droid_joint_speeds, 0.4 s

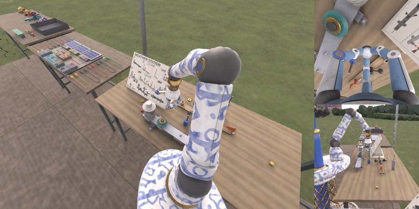R joints 27 27 20 108 -12 47 43, 490 -80 134, 0 0 -100, 73 -69 0, 21, tips 0 -17 145, 17 9 145, -17 9 145. Torso joints 586. Base. Head -14 50. Camera 14 132 755, 62 -16 -77, -25 -97 0

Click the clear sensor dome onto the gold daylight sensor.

[0.22, -0.24, 0.40, 0.28, -0.09, 0.00, -0.94, 0.96, 0.000, 0.003, 0.000, -0.004, -0.003, -0.003, 0.007, -0.003, -0.002, 0.001, 0.000, 0.000, 0.000, 0.00, 0.00]
